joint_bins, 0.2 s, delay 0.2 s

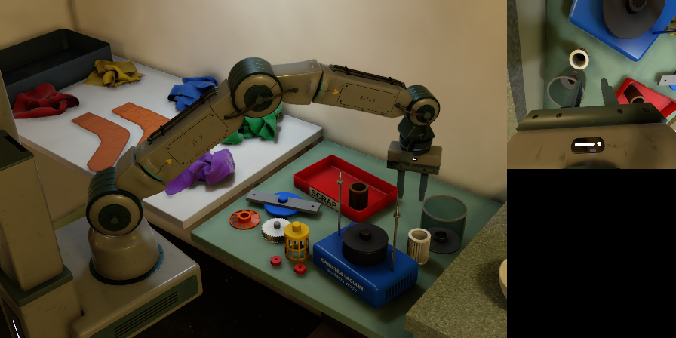R joints 32 48 0 62 0 70 -62, 609 -361 938, 0 -1 -100, -49 87 -1, 36. Torso joints 470. Base. Camera -426 -1059 1792, 54 65 -54, 75 -66 -5

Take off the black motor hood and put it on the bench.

129 106 118 163 133 114 156 89 128 128 128 128
